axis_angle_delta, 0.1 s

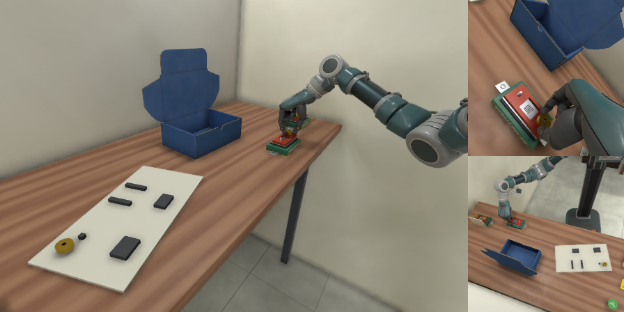R 427 -598 49, -2 1 -100, 100 8 -2, 8, tips 10 28 124, 17 60 125, 7 44 65, -10 41 58, -21 40 53. Base. Camera 346 188 345, 28 -84 -46, -94 -34 5

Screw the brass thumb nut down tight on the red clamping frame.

position: 0.0 -0.5 0.0; rotation: -0.06 0.01 -1.00 10.5; gripper: 0.0; thumb: 1.4 4.3 -2.2; index: 0.7 -3.8 -2.3; middle: 0.0 0.0 -0.2; ring: 0.0 0.0 -0.1; little: 0.0 0.0 -0.1
base: 0.0 0.0 0.0
